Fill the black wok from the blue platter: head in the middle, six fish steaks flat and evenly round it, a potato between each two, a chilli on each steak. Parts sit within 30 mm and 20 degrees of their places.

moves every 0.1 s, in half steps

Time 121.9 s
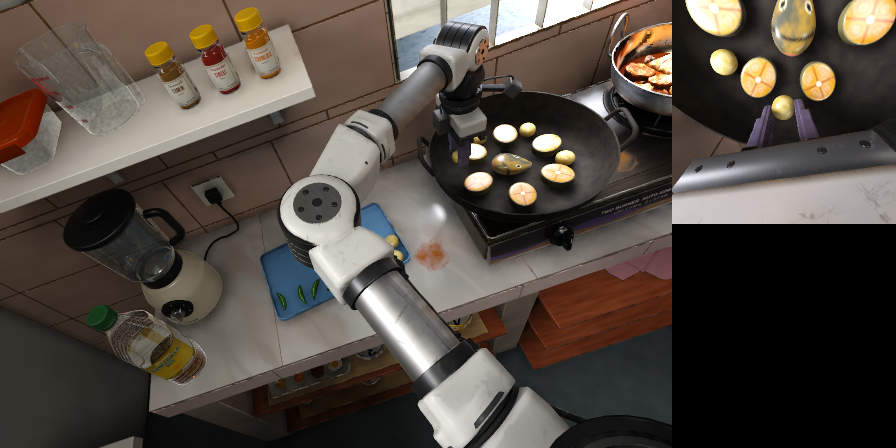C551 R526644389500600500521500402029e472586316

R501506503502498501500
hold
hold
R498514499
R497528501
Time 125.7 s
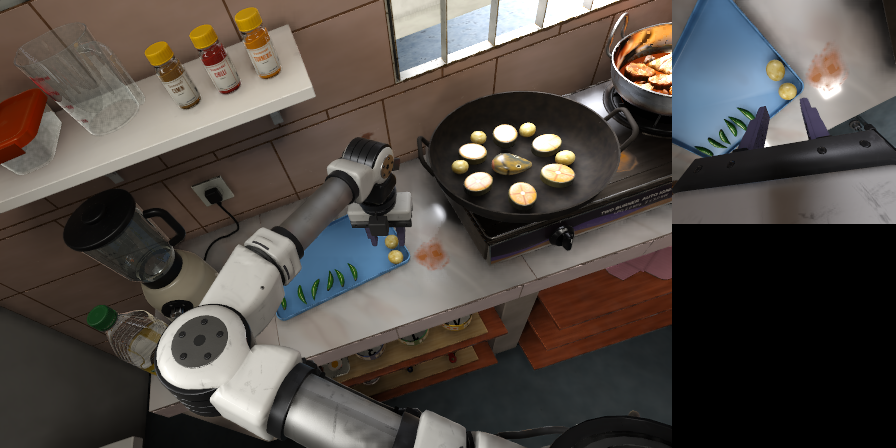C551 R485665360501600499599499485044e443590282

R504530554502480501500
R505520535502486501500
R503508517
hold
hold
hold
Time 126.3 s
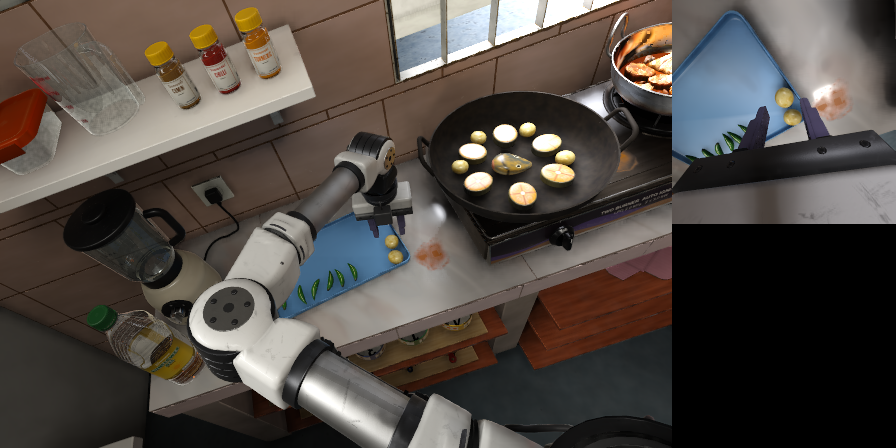C551 R486670368500600500600500496044e446593289

R502516501500502500500
R502534501500504500500
R503540499
R500532500
R500518500
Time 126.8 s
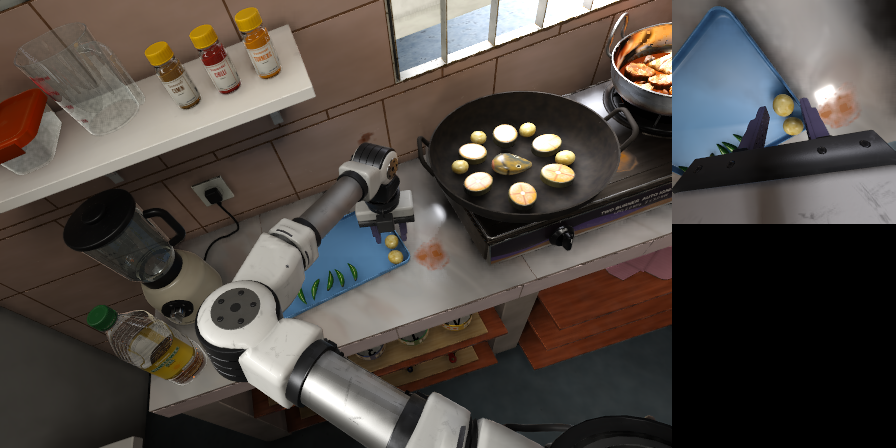C551 R486677369500600500600500495044e446597290

hold
hold
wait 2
R498502499
R498504499
R500506500
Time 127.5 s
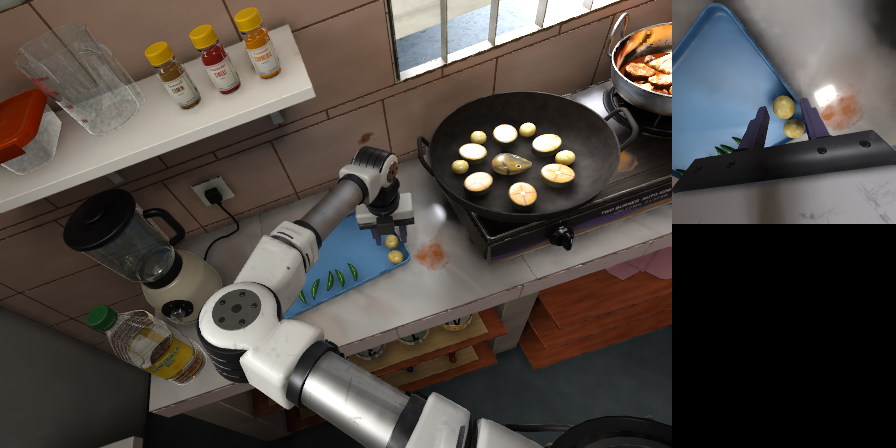C551 R486678368500600500600500495044e446597290

R500506500
R500506500
hold
R500500500
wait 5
R500500500503502499500
R500500500503502499480
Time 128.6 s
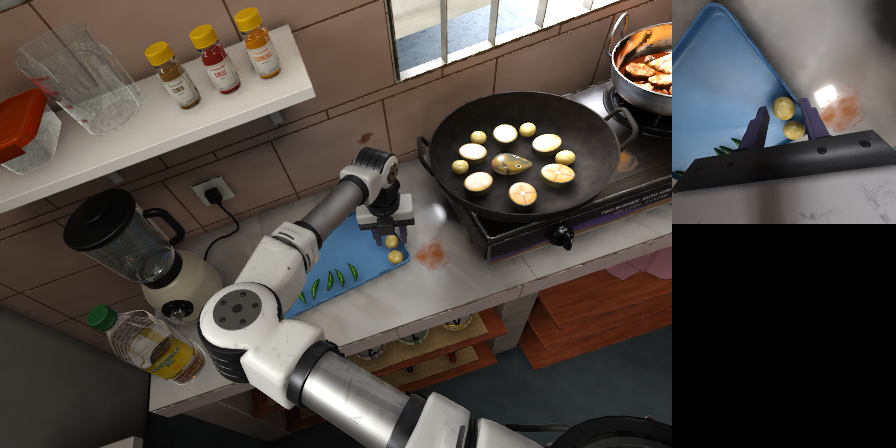C551 R486679369500600500600500494044e446598290

hold
hold
hold
hold
hold
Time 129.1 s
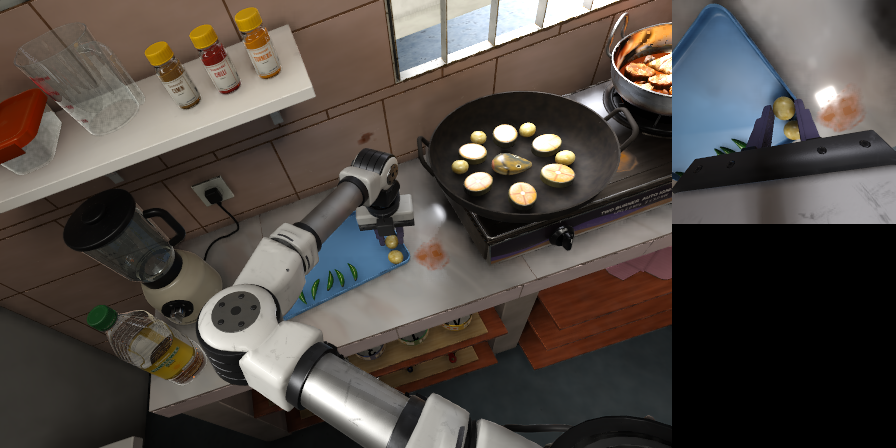C551 R486679369500600501600500494029e446598290

hold
hold
R500486500
R499470497
R499450477500504500500
R497438454499508502500
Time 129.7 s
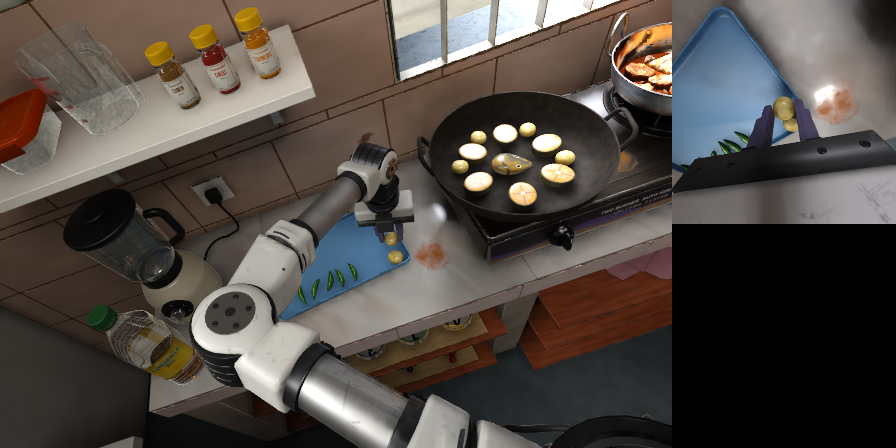C551 R486673367500600501600500493029e445594288

R501430435498512499500
R509426426498516499500
R524422429498518499500
R540418442500520500500
R557418464499520502500
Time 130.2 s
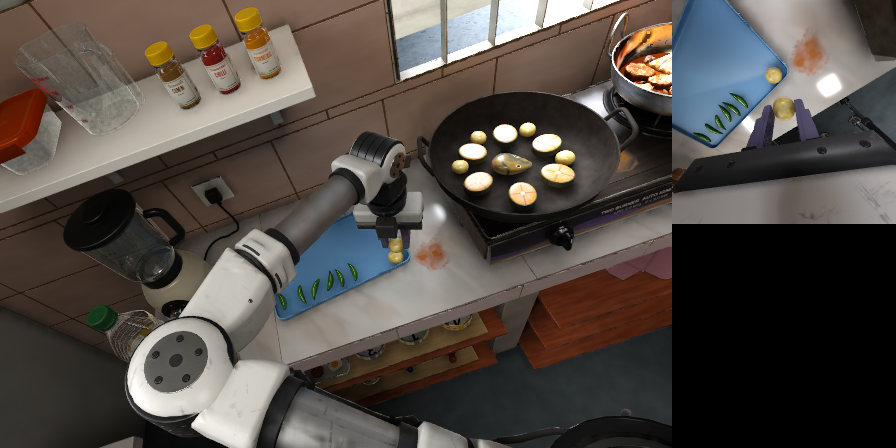C551 R491653350500600501598500478029e441581274

R571422486497520501500
R582430508498520499500
R586438523498520499500
R590448535500520500500
R593460542500522500500e544506584
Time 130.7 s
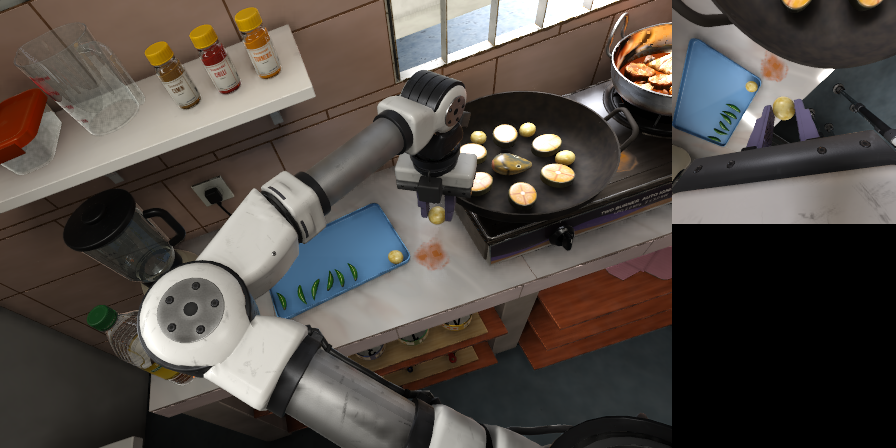C551 R512635352500600500592500461029e450572286

R595482546501522498500e545532589
R591506544500520500500e552532587
R577532536500518500500
R560548526500514500500
R536550515501510498500
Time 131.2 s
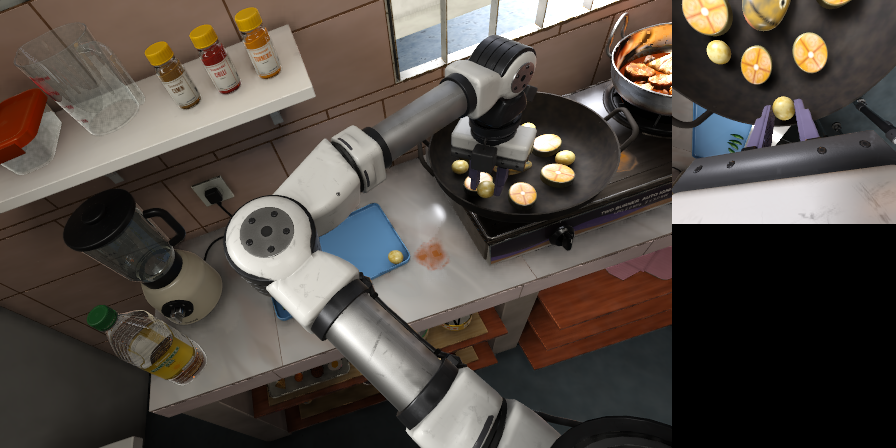C551 R534638361500600500584500445029e462580306

R520536509503508499500
R508518503
hold
hold
hold
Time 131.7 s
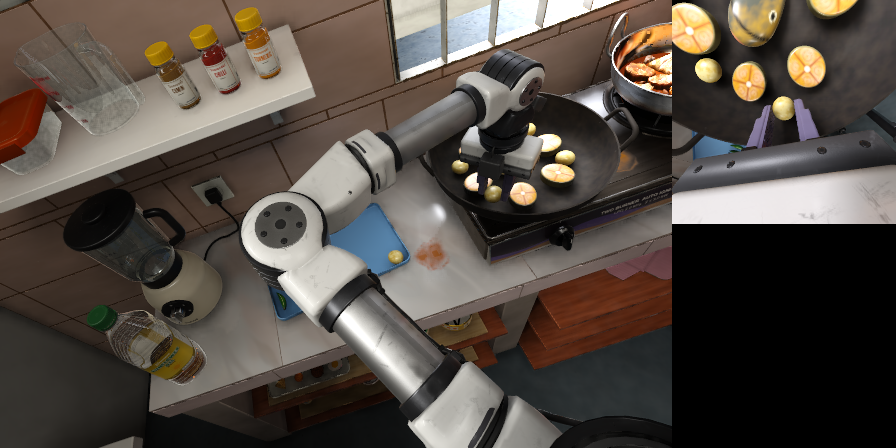C551 R536643363500600501582501442029e463582308

R499514502
R501526503
R502530501
R500524500
R498518499
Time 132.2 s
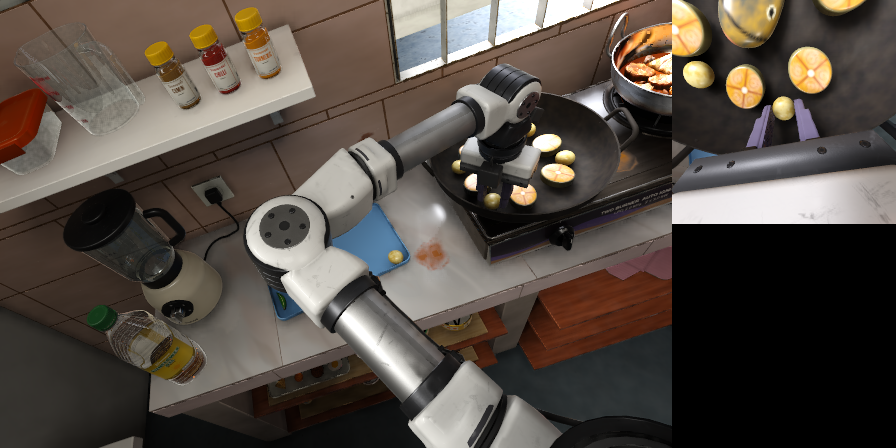C551 R536649363500600501582501442029e463584309

R500512500498500499511
hold
hold
hold
hold
hold
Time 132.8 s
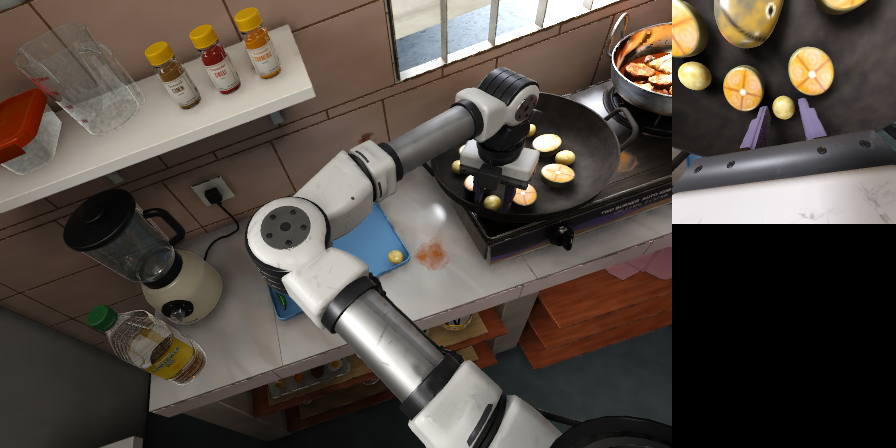C551 R536650363500600500582500442040e463585309

R500488500
R497472501500502500500
R489454498500512500500
R477442494500524500504
R464442489500532500500
